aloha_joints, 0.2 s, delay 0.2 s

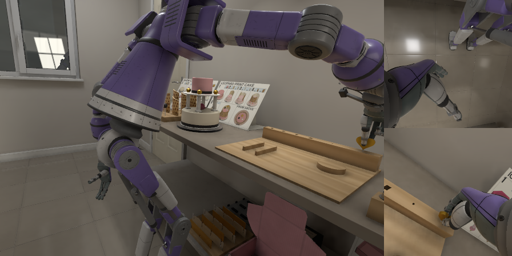R joints 99 71 -98 62 109 -34 -19, 546 -533 899, 0 1 -100, 100 3 0, 5, tips 15 34 125, 24 54 126, 7 55 126, -10 40 66. L joints -20 18 -3 51 65 -43 -14, -192 225 534, -69 -60 -40, -40 -14 91, 96, tips 15 12 123, 21 -106 124, 4 -106 125, -13 -107 122. Torso joints 460. Base. Camera -339 -745 1079, 56 79 -24, 82 -57 6
[-0.355, 0.311, -0.049, 0.895, 1.138, -0.747, -0.246, 1.00, 0.015, 0.012, 0.123, 0.021, -0.106, 0.124, 0.004, -0.106, 0.125, -0.013, -0.107, 0.122, 1.731, 1.239, -1.716, 1.085, 1.900, -0.590, -0.338, 0.06, 0.015, 0.034, 0.125, 0.024, 0.054, 0.126, 0.007, 0.055, 0.126, -0.010, 0.040, 0.066, 0.460, 0.000, 0.000, 0.000]

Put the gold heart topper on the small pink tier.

[-0.355, 0.311, -0.049, 0.895, 1.139, -0.747, -0.247, 1.00, 0.015, 0.012, 0.123, 0.021, -0.106, 0.124, 0.004, -0.106, 0.125, -0.013, -0.107, 0.122, 1.786, 1.248, -1.778, 1.102, 1.912, -0.586, -0.331, 0.00, 0.016, 0.047, 0.120, 0.022, 0.046, 0.123, 0.005, 0.048, 0.123, -0.010, 0.040, 0.062, 0.459, 0.000, 0.000, 0.000]
